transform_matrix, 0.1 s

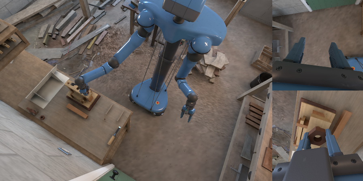R 655 -463 1090, 0 -1 -100, 87 50 0, 39. L 419 420 1117, 49 24 -84, -16 -92 -35, 60. Base. Camera 938 150 2443, -36 -16 -92, -50 86 5
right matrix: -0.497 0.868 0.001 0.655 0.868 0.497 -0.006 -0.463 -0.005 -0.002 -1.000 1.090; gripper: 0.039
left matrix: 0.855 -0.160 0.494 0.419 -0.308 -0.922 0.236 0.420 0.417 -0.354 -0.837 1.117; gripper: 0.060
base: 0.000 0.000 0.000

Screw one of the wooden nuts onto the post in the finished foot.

right matrix: -0.504 0.864 0.010 0.657 0.863 0.504 -0.020 -0.464 -0.023 -0.002 -1.000 1.076; gripper: 0.029
left matrix: 0.855 -0.160 0.493 0.419 -0.308 -0.922 0.236 0.421 0.417 -0.354 -0.837 1.118
